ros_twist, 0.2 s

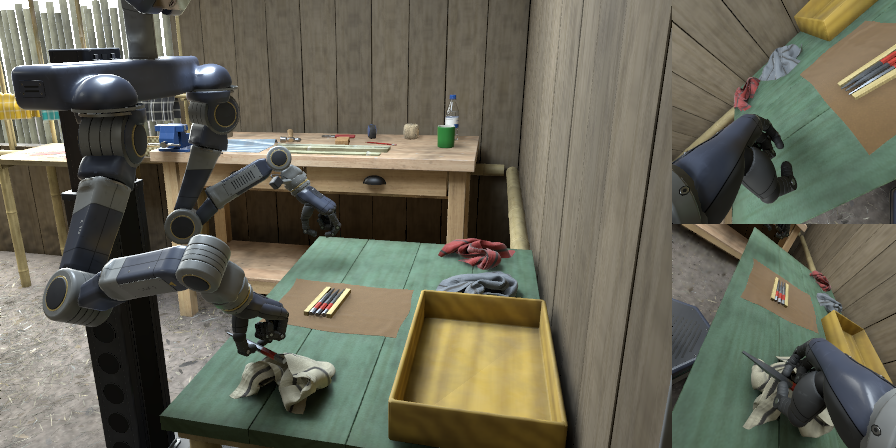R 399 -321 60, 0 0 -100, 38 92 0, 1, tips 17 34 106, 19 57 108, 6 45 64, -10 42 57, -22 41 52. L 347 240 78, 0 1 -100, -100 0 0, 11, tips 17 -29 107, 17 -65 108, 6 -44 74, -10 -40 66, -21 -39 59. Base. Camera 776 -1149 580, -26 92 -30, 97 26 -2

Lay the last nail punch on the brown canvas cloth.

right_twist: {linear: {x: 0.010, y: 0.142, z: -0.004}, angular: {x: -0.02, y: 0.01, z: -0.61}}
right_gripper: {position: 0.001}
right_thumb: {thumb_x: 0.000, thumb_y: 0.000, thumb_z: 0.000}
right_index: {index_x: 0.000, index_y: 0.000, index_z: 0.000}
right_middle: {middle_x: 0.000, middle_y: 0.000, middle_z: 0.000}
right_ring: {ring_x: 0.000, ring_y: 0.000, ring_z: 0.000}
right_little: {little_x: 0.000, little_y: 0.000, little_z: 0.000}
left_twist: {linear: {x: 0.000, y: 0.000, z: 0.000}, angular: {x: 0.00, y: 0.00, z: 0.00}}
left_gripper: {position: 0.011}
left_thumb: {thumb_x: 0.000, thumb_y: 0.000, thumb_z: 0.000}
left_index: {index_x: 0.000, index_y: 0.000, index_z: 0.000}
left_middle: {middle_x: 0.000, middle_y: 0.000, middle_z: 0.000}
left_ring: {ring_x: 0.000, ring_y: 0.000, ring_z: 0.000}
left_little: {little_x: 0.000, little_y: 0.000, little_z: 0.000}
cmd_vel: {linear: {x: 0.000, y: 0.000}, angular: {z: 0.00}}
